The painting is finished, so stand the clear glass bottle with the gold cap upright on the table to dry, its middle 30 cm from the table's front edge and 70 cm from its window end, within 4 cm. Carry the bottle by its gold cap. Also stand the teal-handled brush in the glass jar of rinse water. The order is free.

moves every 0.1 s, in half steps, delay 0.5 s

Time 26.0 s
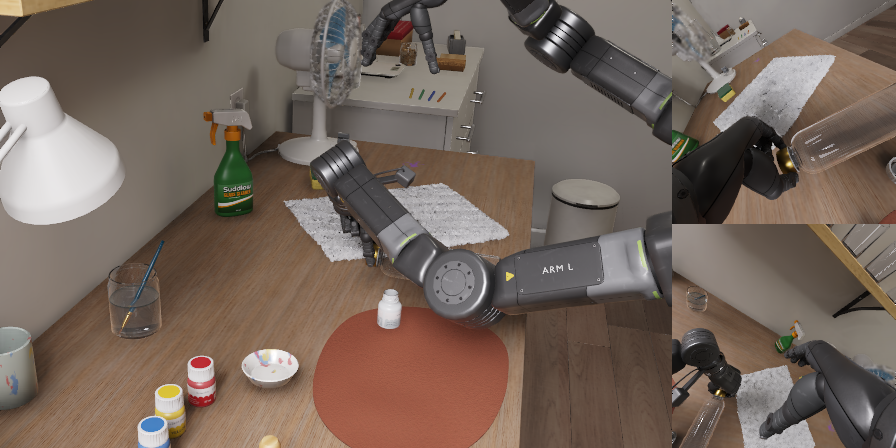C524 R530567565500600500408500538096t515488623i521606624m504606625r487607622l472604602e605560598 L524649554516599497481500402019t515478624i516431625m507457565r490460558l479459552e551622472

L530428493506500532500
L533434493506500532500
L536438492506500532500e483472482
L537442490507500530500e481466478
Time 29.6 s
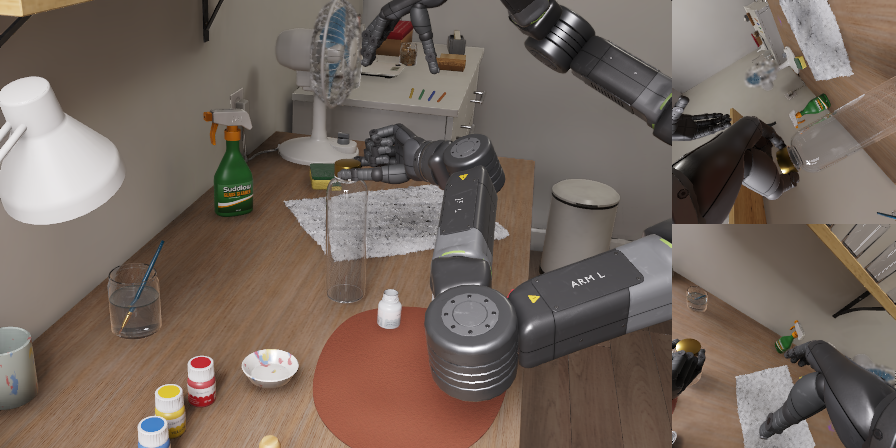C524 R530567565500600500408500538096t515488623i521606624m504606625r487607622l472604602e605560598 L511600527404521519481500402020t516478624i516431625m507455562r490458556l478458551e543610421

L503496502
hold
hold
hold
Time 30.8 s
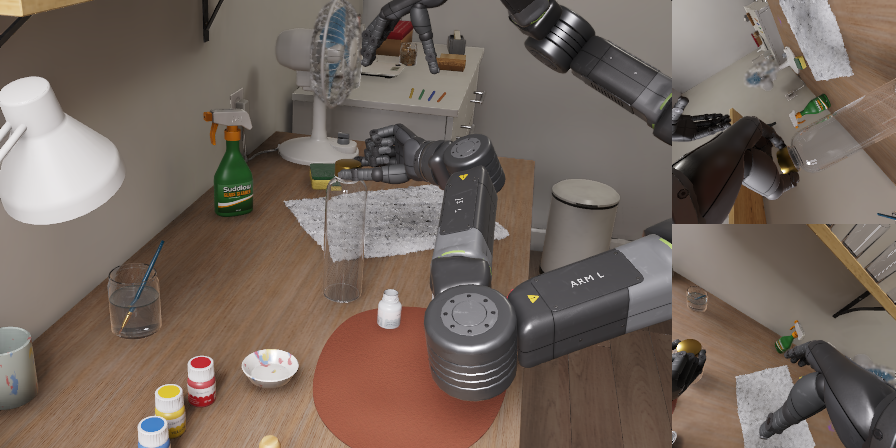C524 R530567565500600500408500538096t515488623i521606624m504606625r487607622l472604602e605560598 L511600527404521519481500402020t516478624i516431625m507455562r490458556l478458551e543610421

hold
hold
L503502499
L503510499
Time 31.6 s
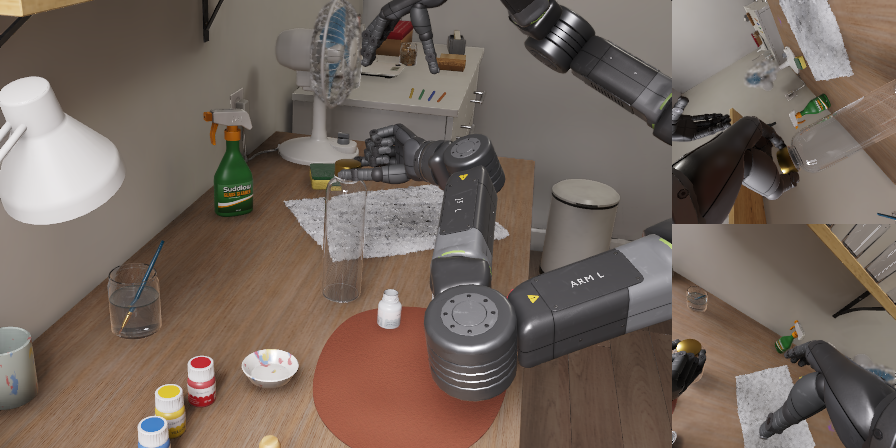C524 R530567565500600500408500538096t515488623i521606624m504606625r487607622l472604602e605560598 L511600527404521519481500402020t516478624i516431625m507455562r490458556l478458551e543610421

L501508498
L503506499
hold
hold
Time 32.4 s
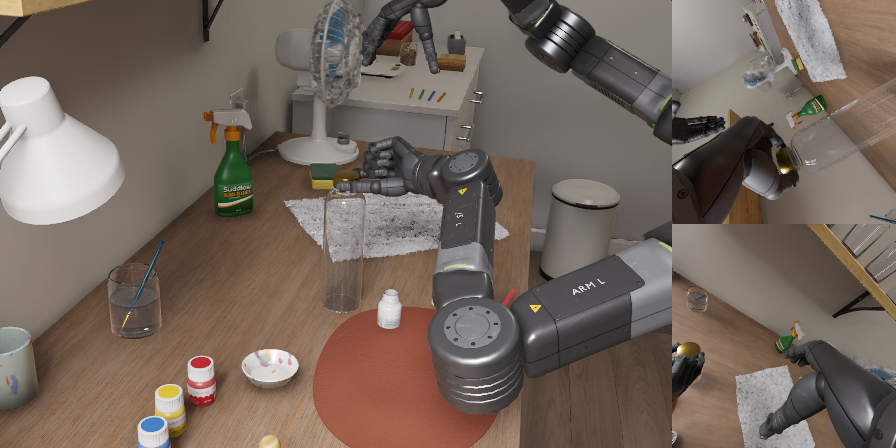C524 R530567565500600500408500538096t515488623i521606624m504606625r487607622l472604602e605560598 L510605526404520519481500402020t516478624i515431625m507455562r490458556l478458551e544613420

Lt501501500i501499500
Lt501501500i501499500
Lt501502500i501499500
Lt501506500i501495500m500501502r500501501l500501501
Lt500510500i500488500m500501506r500503503l500502504
Lt500507500i500490500r500501506l500501503
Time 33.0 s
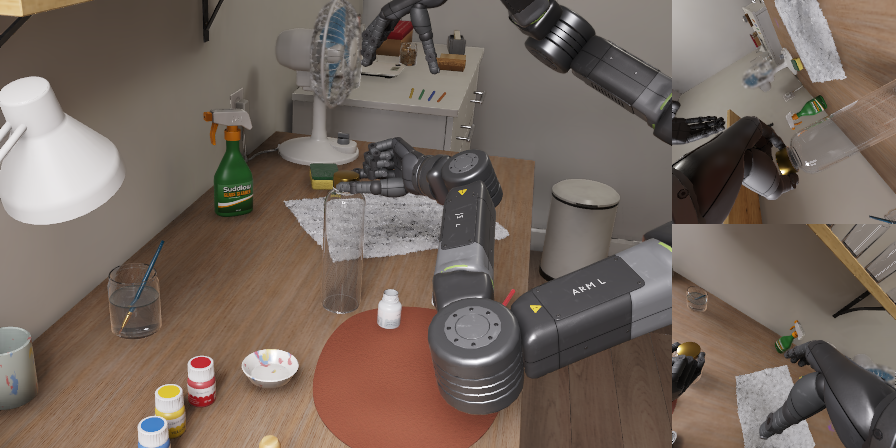C524 R530567565500600500408500538096t515488623i521606624m504606625r487607622l472604602e605560598 L510605527404521519481500402023t514480624i514429626m507455562r490458556l478458551e544614420

Li500495500m500500506r500501505l501502503
Lm500500506l501501504
Lt500499500i500501500r500500502l501501504
Lt500499500m500500503r500500502l500499503
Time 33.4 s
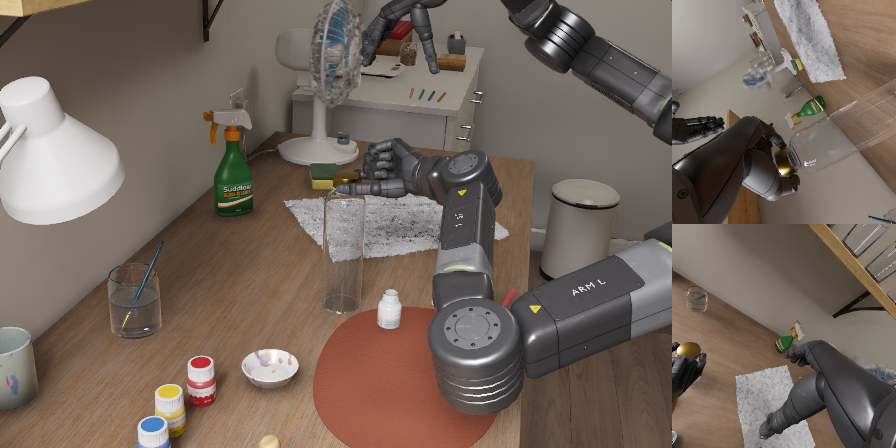C524 R530567565500600500408500538096t515488623i521606624m504606625r487607622l472604602e605560598 L510606526404521519481500402029t515484624i516425626m507455563r490459557l478459552e544614420

L506496499r500500502l500500502
L508492498r500500502
L517484496m500500501r500500502e496488500
L525474495e494482501
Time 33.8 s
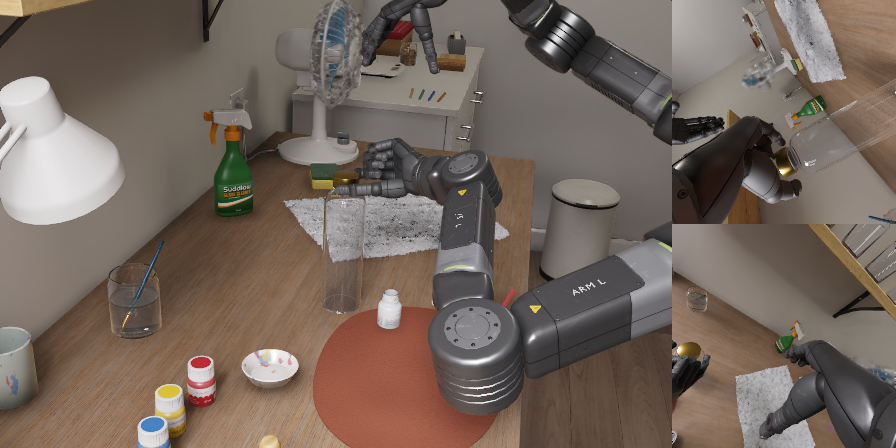C524 R530567565500600500408500538096t515488623i521606624m504606625r487607622l472604602e605560598 L510606526404521519481500402038t515490624i515417626m507456572r490460562l479461557e544614420

L540462493
L554450489
L567440488
L568434486
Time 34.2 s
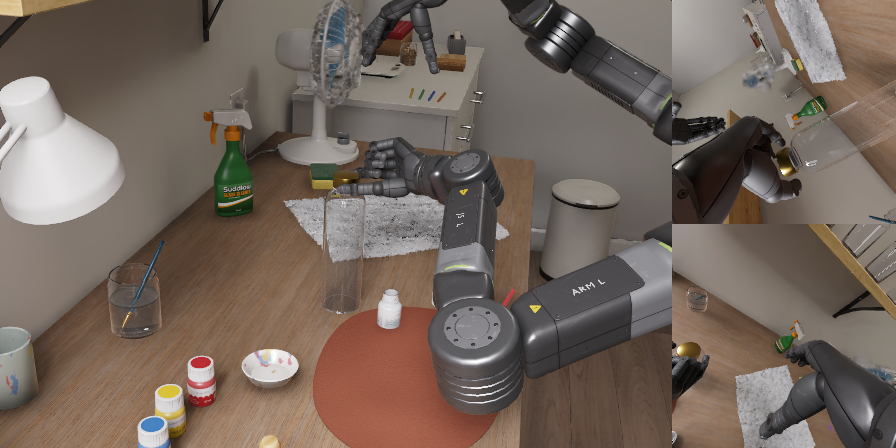C524 R530567565500600500408500538096t515488623i521606624m504606625r487607622l472604602e605560598 L511605526404521519481500402037t515489624i515418626m507456574r490460565l478461559e544613420

L556446491
L538462493
L519482496
hold
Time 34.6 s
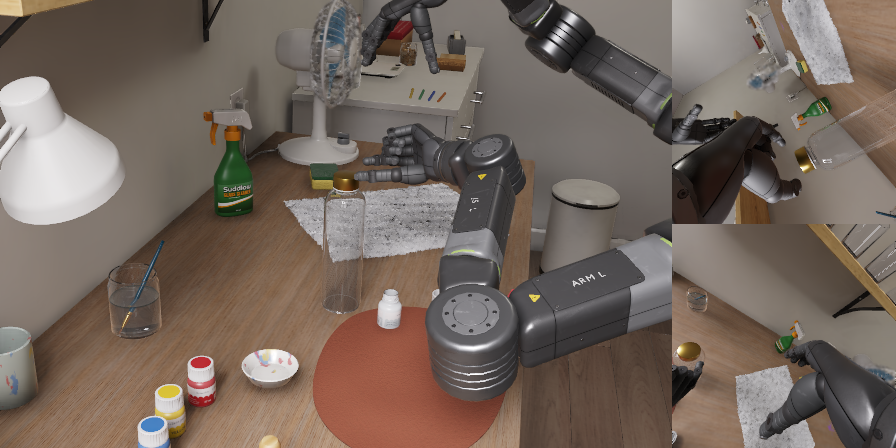C524 R530567565500600500408500538096t515488623i521606624m504606625r487607622l472604602e605560598 L517599525404521519481500402037t515489624i515418626m507456574r490460566l478461560e543610421

hold
hold
hold
hold
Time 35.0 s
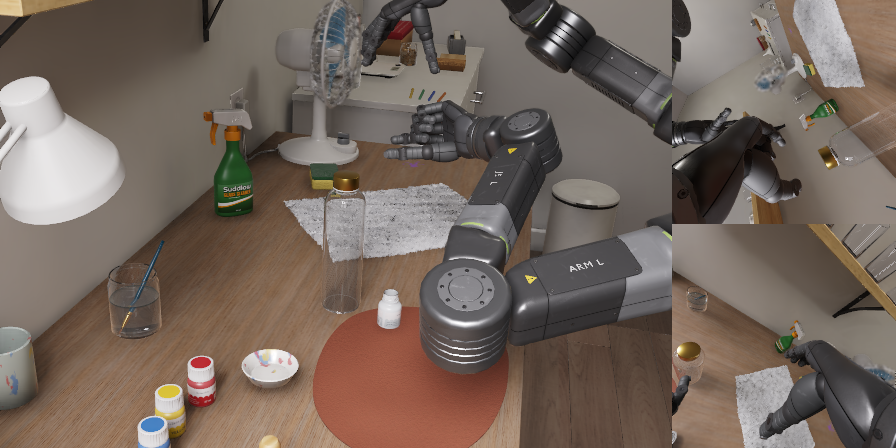C524 R530567565500600500408500538096t515488623i521606624m504606625r487607622l472604602e605560598 L528589523404521519481500402037t515489624i515418626m507456574r490460566l478461560e540604425

hold
hold
hold
hold
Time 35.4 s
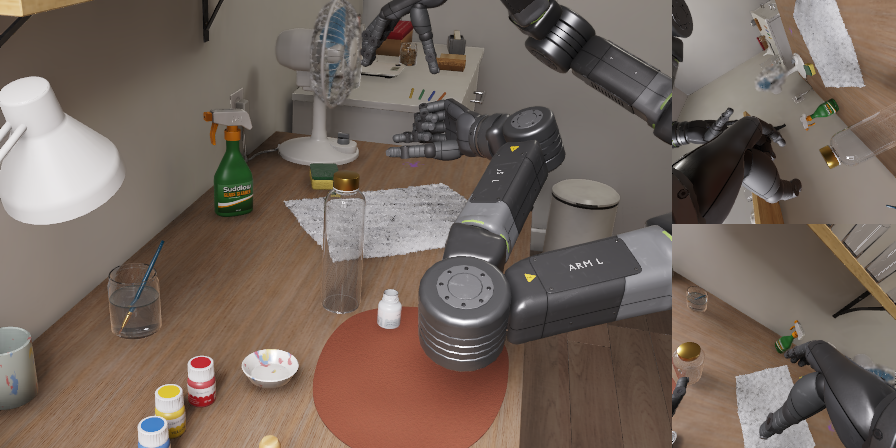C524 R530567565500600500408500538096t515488623i521606624m504606625r487607622l472604602e605560598 L528589523404521519481500402037t515489624i515418626m507456574r490460566l478461560e540604425

hold
hold
hold
hold
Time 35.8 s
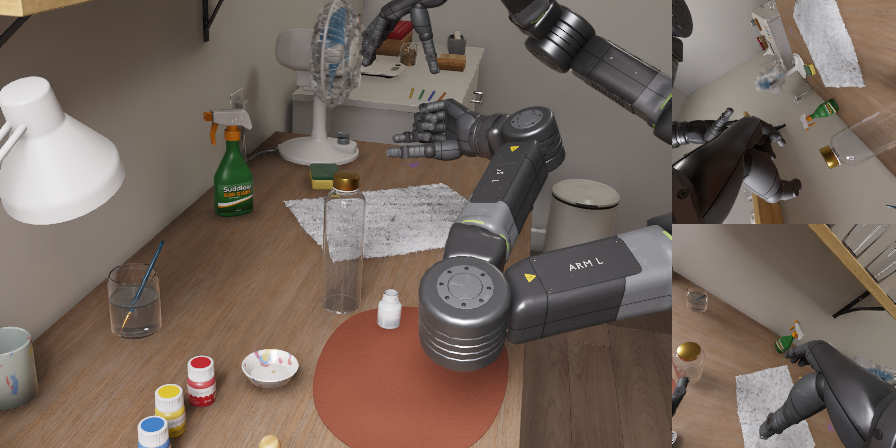C524 R530567565500600500408500538096t515488623i521606624m504606625r487607622l472604602e605560598 L528589523404521519481500402037t515489624i515418626m507456574r490460566l478461560e540604425

done
